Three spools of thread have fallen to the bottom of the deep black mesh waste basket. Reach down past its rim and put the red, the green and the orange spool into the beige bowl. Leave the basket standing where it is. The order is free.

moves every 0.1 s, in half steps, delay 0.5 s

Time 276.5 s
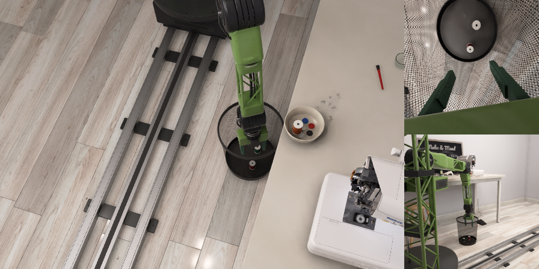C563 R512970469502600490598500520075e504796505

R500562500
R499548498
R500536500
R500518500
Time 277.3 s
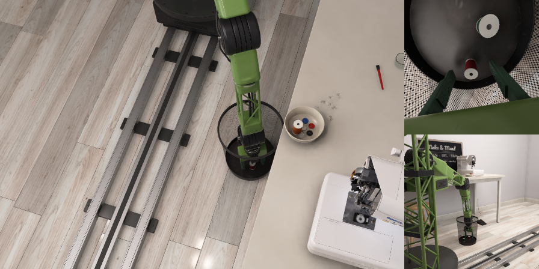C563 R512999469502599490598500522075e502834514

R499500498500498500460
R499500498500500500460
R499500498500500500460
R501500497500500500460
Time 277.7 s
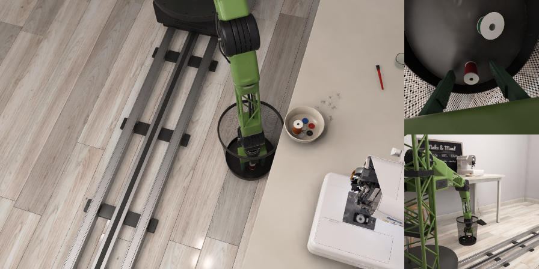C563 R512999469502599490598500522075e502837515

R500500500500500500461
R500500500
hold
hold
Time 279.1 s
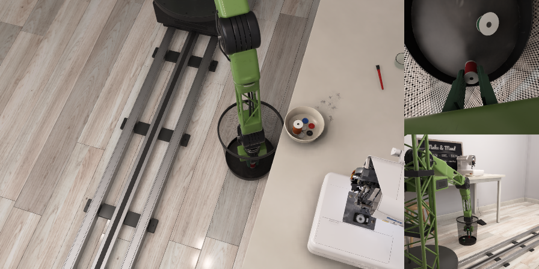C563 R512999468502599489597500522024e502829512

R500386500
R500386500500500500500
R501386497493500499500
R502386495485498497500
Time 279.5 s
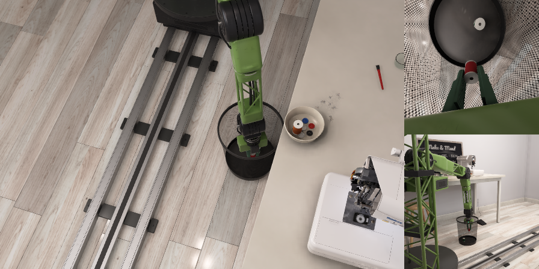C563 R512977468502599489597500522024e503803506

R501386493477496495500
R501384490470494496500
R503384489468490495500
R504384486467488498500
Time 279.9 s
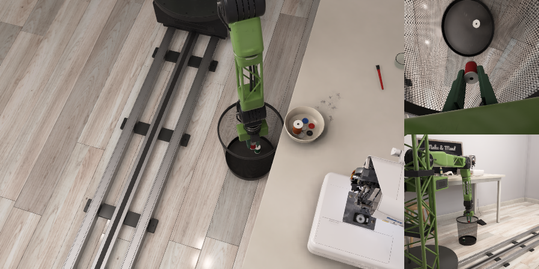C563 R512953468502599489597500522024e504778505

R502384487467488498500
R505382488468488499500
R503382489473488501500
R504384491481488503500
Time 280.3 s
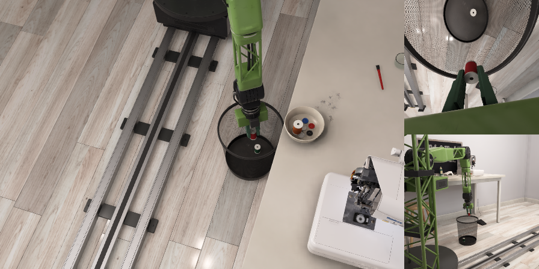C563 R512928467506596473597501525024e503754506

R504386491489488506500
R506388490495488507500
R506388490498488508500
R506388490498488508500
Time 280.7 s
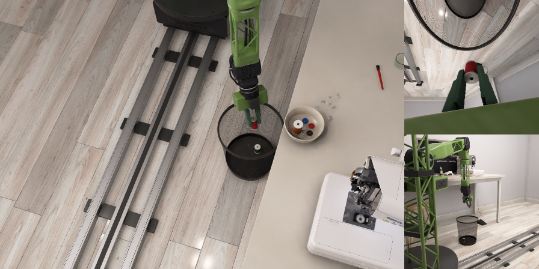C563 R513903464511587451594506533024e503733510

R508388486498488508500
R510388485498486508500
R513390482499486507500
R514390479499488507500
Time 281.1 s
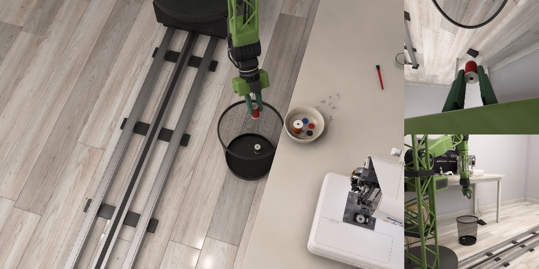C563 R514878462513582444591513540024e501712517

R518392474498488508500
R520392473498486508500
R523396467498486508500
R526398463500486509500
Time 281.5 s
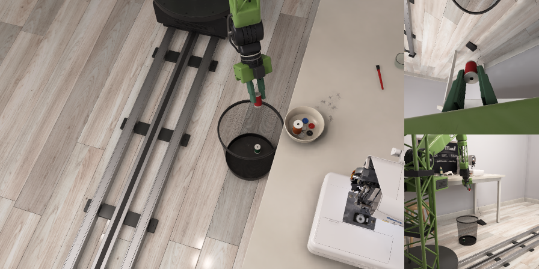C563 R516854460513582444585520548024e500691528

R528416464507488508500
R525432466512490509500
R526442463517490511500
R532442455524488510500
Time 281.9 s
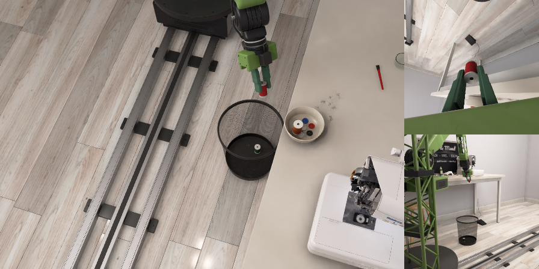C563 R519830455514582444579525556024e499674539

R541442446528484510500
R549456439529484507500
R553470435529486507500
R550490434528488505500
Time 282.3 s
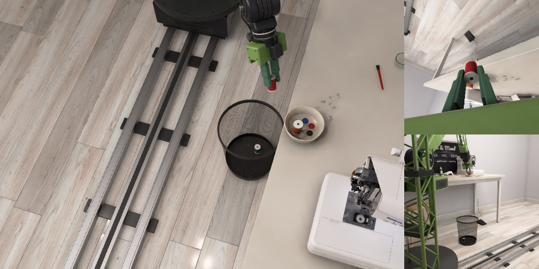C563 R525812447513585449572527564024e499665546

R548508437527492504500
R545522441524492503500
R541534446520494503500
R534544450513496502500
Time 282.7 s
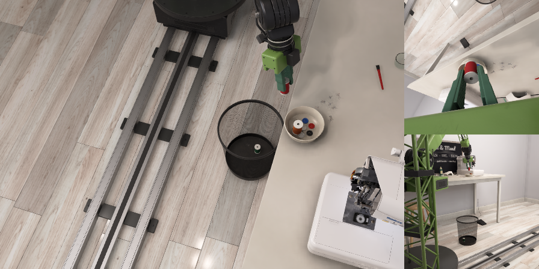C563 R533800436511594468563519576024e502669544

R521534468
R509516488502500499500
hold
hold
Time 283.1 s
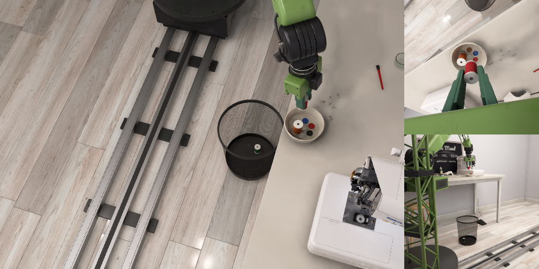C563 R544800423509599488556505583024e508689531

hold
hold
R502526499
R504550498
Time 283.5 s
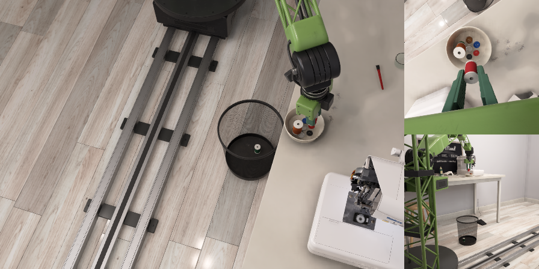C563 R549806416509599494554500584024e511704524

R504558498
R501546502
R500536500
R500528500
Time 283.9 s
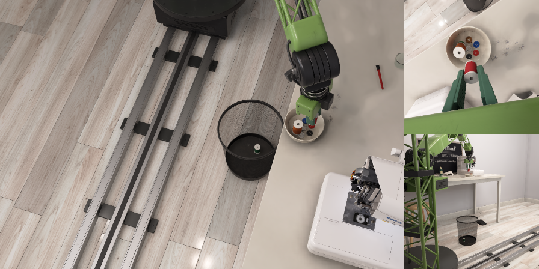C563 R549806416509599495554500584024e511704524

R500514500
R500504500500500500512
hold
hold
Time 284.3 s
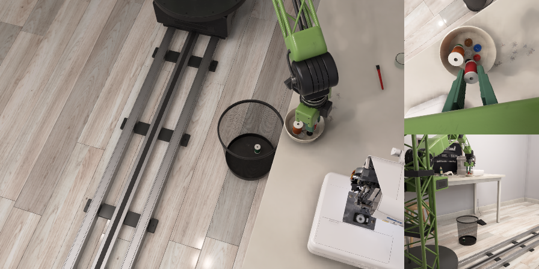C563 R549816416509599495555500584024e512710521

hold
hold
hold
R500466500
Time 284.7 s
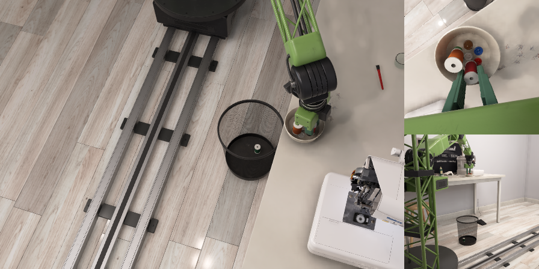C563 R549820416509599495555500584025e512711521

R497432504498500501500
R488416525493498499500
R480428547490498499539
R472442561483496498500
R470458566474494498500
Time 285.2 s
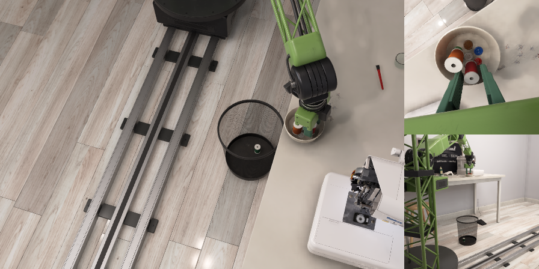C563 R549820416509599495555499584036e512711521

R466472571472492499500
R464484576470488500500
R463498579469484501500
R463508579468480504500
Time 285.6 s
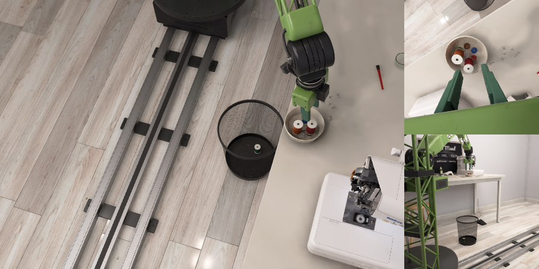C563 R546804422510599489554504584045e510696528

R464520576469480506500
R465536574470480507500
R467550573473478508500
R469564572481476511500
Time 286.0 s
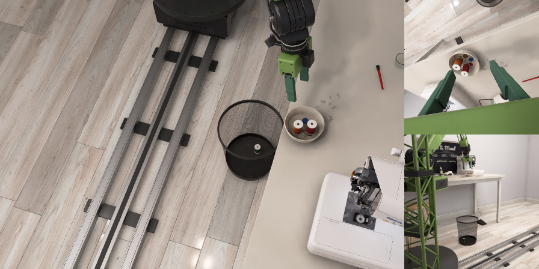C563 R539799438512594468547523585075e505671543

R468576570490476515500
R472586565495476516500
R474594557497478515500
R478602548498478517500
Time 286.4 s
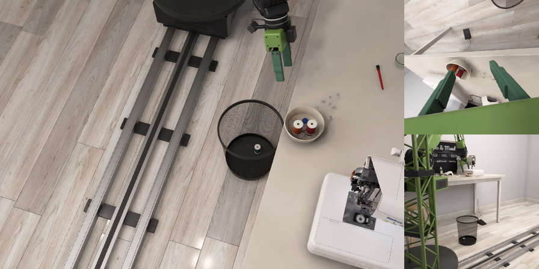C563 R531804454515585449533544584075e502659553

R482604542498476517500
R486606537498476517500
R487608530495476516500
R489610526495476516500
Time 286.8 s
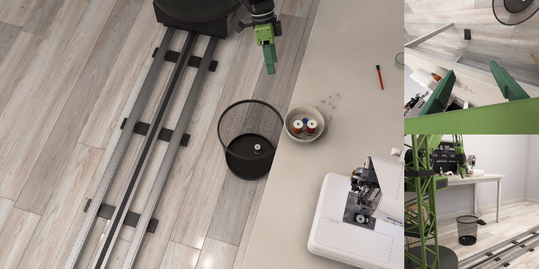C563 R525821469516582445512554584075e502662550

R491610521495476516500
R493612517495476516500
R494612515500476516500
R495612512507476517500
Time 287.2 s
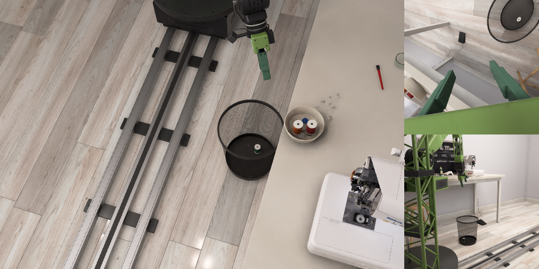C563 R521843477515583446491556583075e504676539

R497606511513476520500
R497600511520478521500
R497592511526478518500
R497590511529480516500
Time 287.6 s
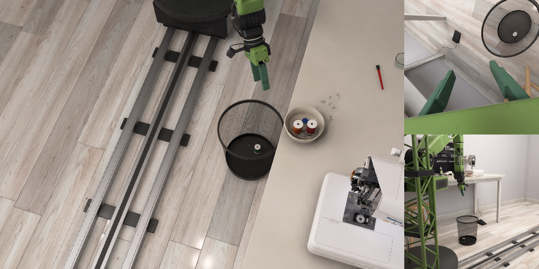C563 R519868482515583446469556577075e507697526

R497592511529480516500
R499594510530480513500
R498598508532484512500
R498602505534486511500
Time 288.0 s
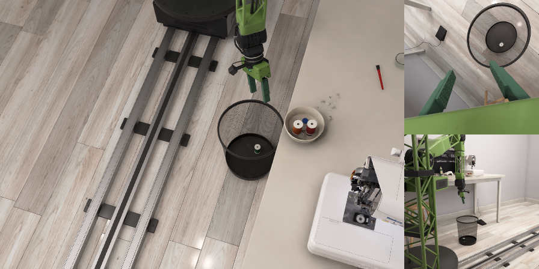C563 R519890484511590458449541575075e509716518

R501602506531488511500
R499596503524492507500
R501580502515496503500
R500546500
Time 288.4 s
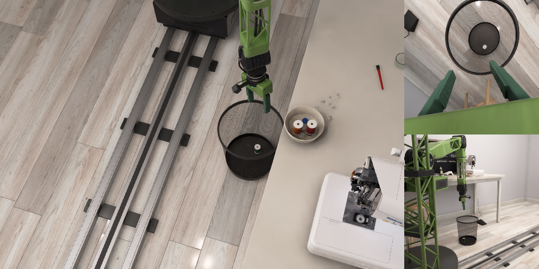C563 R518910486506598481434518573075e510731513

hold
hold
hold
R502534504500500500521
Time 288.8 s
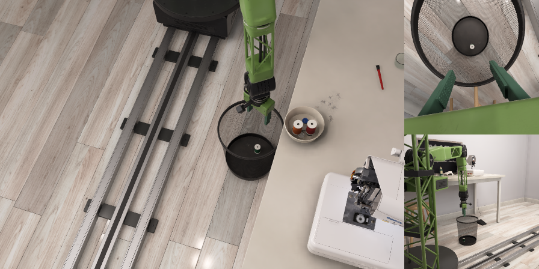C563 R518931487500600501429499570075e512752509

R503570505
R504598507501500497500
R504598503500500496500
R502604504500500496500
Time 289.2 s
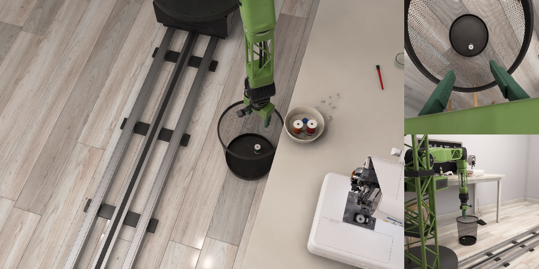C563 R518935487500600503428498570075e512758508

R502606504500500496500
R501606502501500497500
R501606502501500497500
R502604499
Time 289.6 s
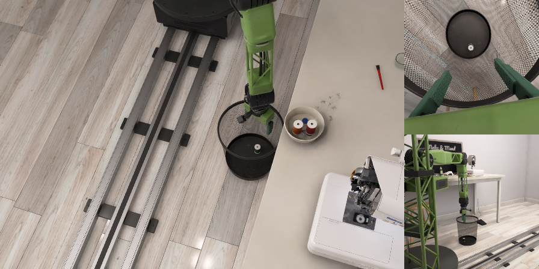C563 R519950488501600503428498570096e513771507

R501604497
R500596500
R500588500
R502574499
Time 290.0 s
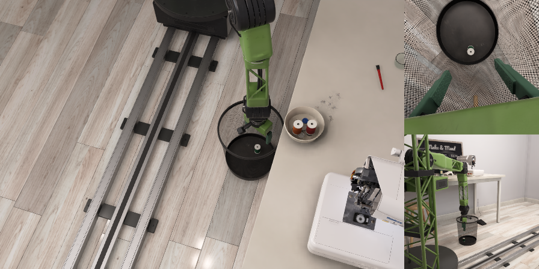C563 R519973489503600504428499570096e511793507

R500562500
R500546500
R500536500
R500520500
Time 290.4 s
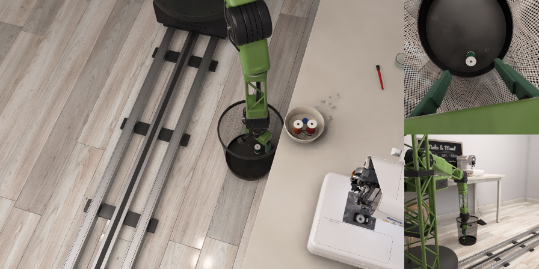C563 R519994489504600505428499570096e510816510

hold
hold
hold
R500500500500500500460
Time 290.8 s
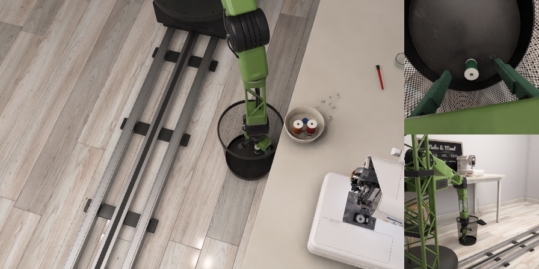C563 R519999489504600504428500570096e509831514

R500500500500500500460
R500500500500500500460
R500500500500500500460
R500500500500500500460
R500500500500500500460
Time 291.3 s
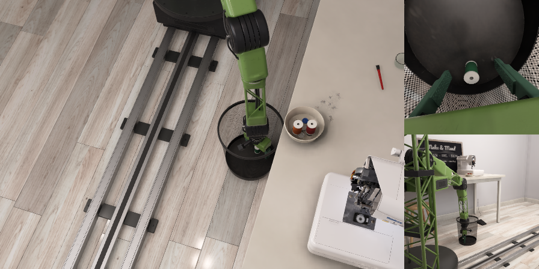C563 R519999489504600504428500570096e509833515

R500500500500500500461
hold
hold
hold
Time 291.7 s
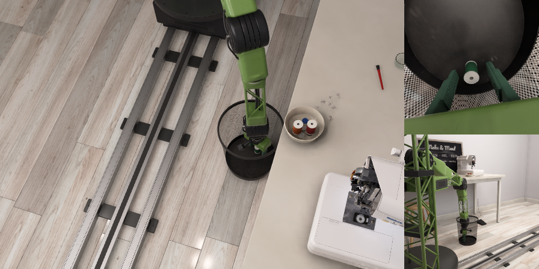C563 R519999489504600504428500570053e509833515

hold
hold
R500466500
R500428500
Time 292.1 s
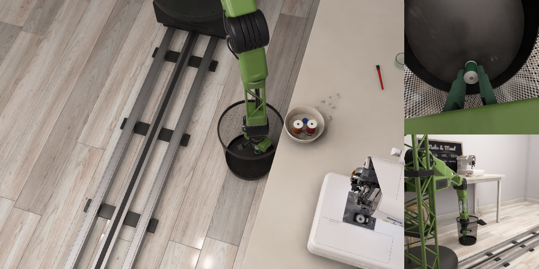C563 R519999489504600504428500570023e509833515

R501398497
R500394500
R500386500
R500386500
R498386501501500502500
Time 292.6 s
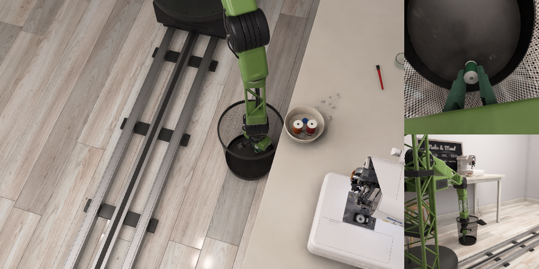C563 R519999489504600504428500570023e509831514

R498386501500500504500
R498386501499500507500
R500386500498500505500
R501388497489498501500
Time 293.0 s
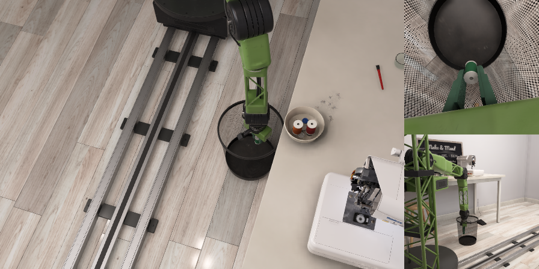C563 R519981488504600503428501570023e510807509

R501392493482496496500
R501392490474496494500
R503392489467494490500
R503392489463492491500
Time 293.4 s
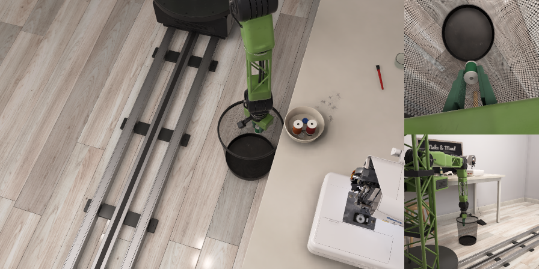C563 R519956488501600502428499570023e512782507

R504394486464492492500
R504392486463490495500
R504392486463488495500
R502392487466488496500
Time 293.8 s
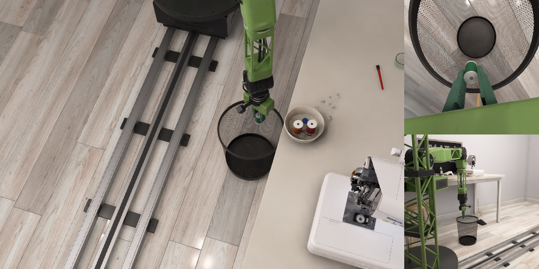C563 R519933487504599486427512567023e513758508

R501388486471488497500
R502386487480488502500
R503388489489488506500
R506388490495488507500
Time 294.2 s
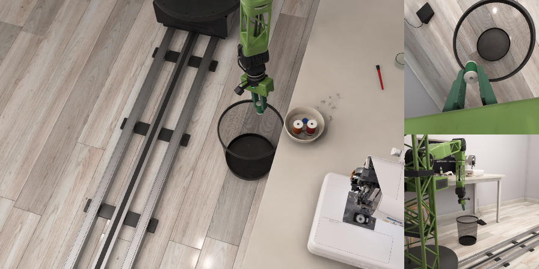C563 R520909484511591461423533555023e512738512

R505388488498488508500
R506388485498488508500
R505390484499488507500
R507390480499488507500
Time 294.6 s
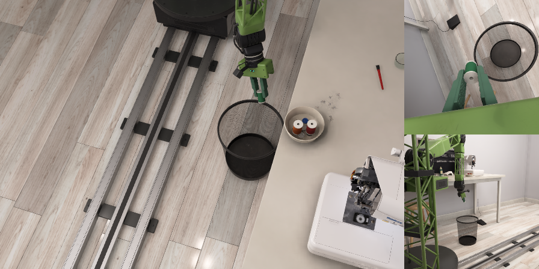C563 R520885482516583446419542541023e510720517

R508388477498488508500
R511390474498488508500
R513392470498488508500
R516396462497488506500
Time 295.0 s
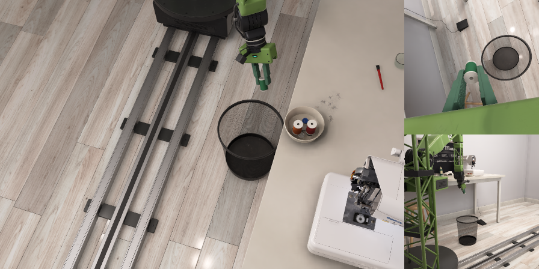C563 R522861479516582446413538532023e508697527

R517396456497488506500
R519402451502488508500
R522410449508488511500
R519432455513490511500
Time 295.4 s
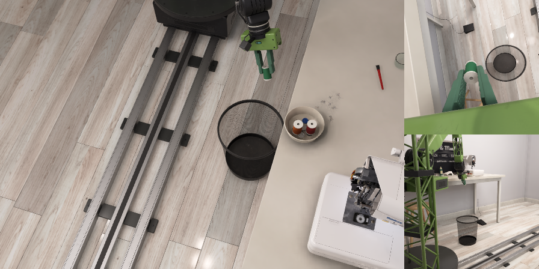C563 R524837474516583446409533524023e505676539

R515454465515492508500
R511468469515494508500
R513470470517494507500
R518466458524492510500
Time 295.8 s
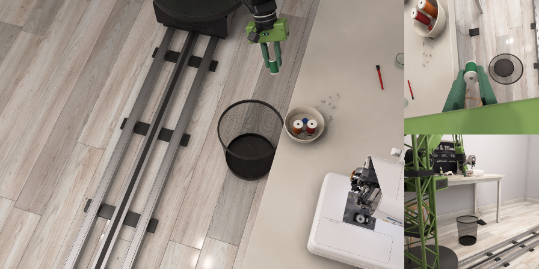C563 R528815465516584448405528516023e502662550

R526466443529490512500
R529474432532490512500
R530484429533490510500
R530498429533492510500
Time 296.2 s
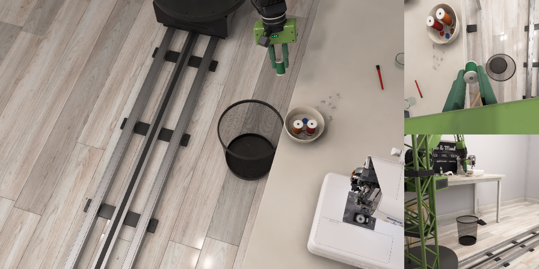C563 R531805457513590458403520513023e502659553

R527512433530494509500
R527524437527496508500
R527536440521496505500
R523544446514498504500
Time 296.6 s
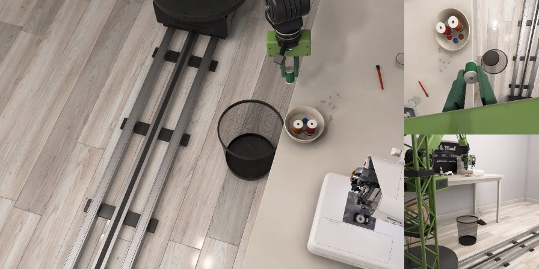C563 R536799444507598479401509509023e504666548

R513530470
R504512491
hold
hold
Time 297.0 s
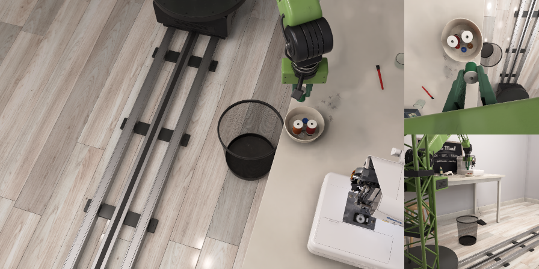C563 R542801430501600501400501506023e509687532

hold
R500502500
R501524502
R500546504
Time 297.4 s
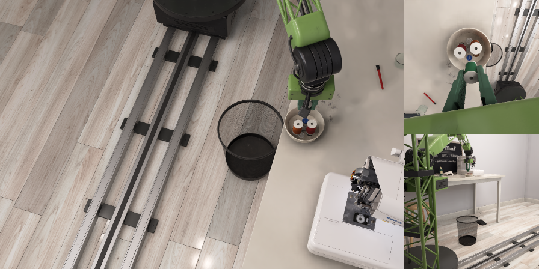C563 R544806425500600505400500505023e512702525

R501554502
R500546500
R500536500
R500526500
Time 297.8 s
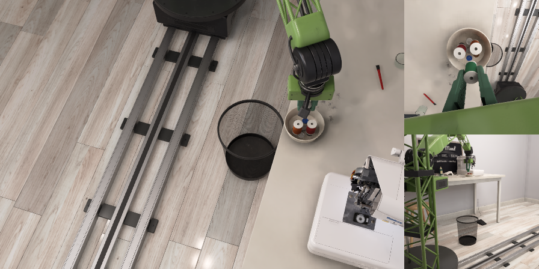C563 R544807425500600505400500505023e512702525

R500516500
R500506500500500500513
hold
hold
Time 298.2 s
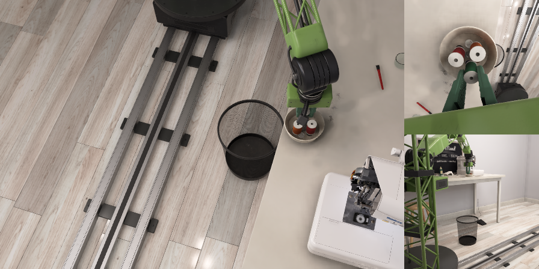C563 R544817425500600505400500505023e513706523

hold
hold
hold
hold
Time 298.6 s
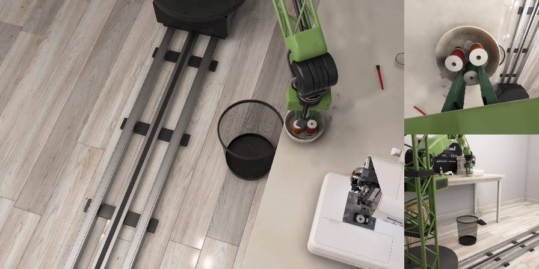C563 R544820425500600505400500505030e513708522

R500472500
R500442500
R499416503495500498500
R498412505489500497540
R495412512478500494540
R493424517470500491540
R492434527467500490540
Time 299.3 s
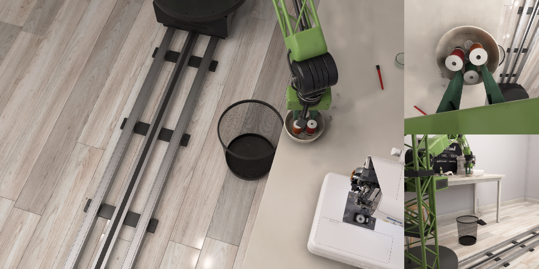C563 R544818425500600505400500505036e513707523

R490442535467500490539
R486448542467500490500
R485454547467500490500
R483460553467500490500
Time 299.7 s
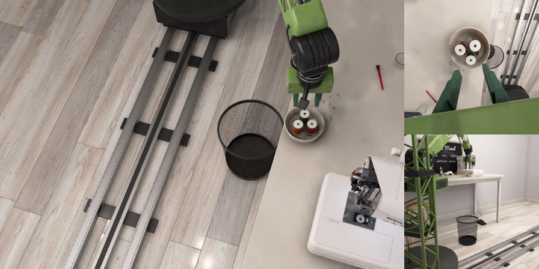C563 R544800426503600496400503505051e510691530

R482464555468502492500
R482470555477502495500
R486480549487500498500
R490490528495500498500
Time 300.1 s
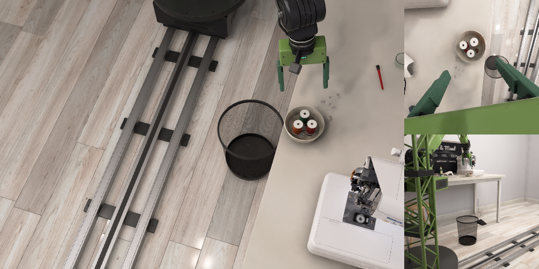C563 R542787433510596472401511503104e506668546

hold
hold
hold
R500500500
